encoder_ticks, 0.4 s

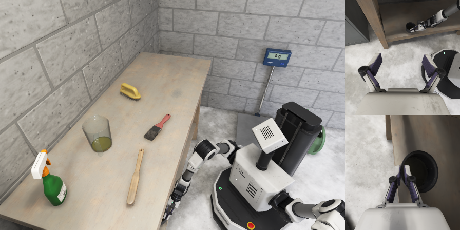R joints 134 -12 114 146 -28 2, 630 -133 332, 63 26 -73, 63 -73 28, 8. L joints 169 24 85 25 -68 106, 551 276 724, 33 -68 -65, -87 -49 7, 96. Torso joints 30. Camera 900 425 1693, -37 -66 -65, -87 49 0
3574,1911,3348,3708,1724,2073,8,3975,2319,3016,2332,1278,3259,96,30

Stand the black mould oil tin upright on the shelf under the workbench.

3504,1900,3255,3862,1774,2008,0,3976,2320,3016,2332,1277,3259,96,30
